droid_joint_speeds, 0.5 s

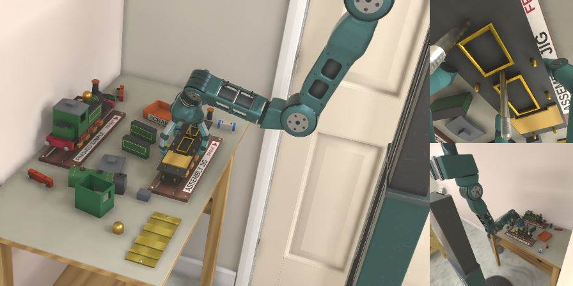R joints 2 9 91 -35 -77 -118, 481 -74 60, 6 -1 -100, -48 88 -4, 97, tips 0 -57 153, 47 27 152, -51 30 152. Torso joints 833. Base. Camera 119 1400 1013, 15 -84 -52, -96 -25 12

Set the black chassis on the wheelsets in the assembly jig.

[0.00, 0.01, -0.02, 0.00, 0.00, 0.01, 0.36, 0.000, 0.006, 0.002, 0.000, 0.000, 0.000, 0.004, -0.003, 0.001, 0.000, 0.000, 0.000, -0.002]
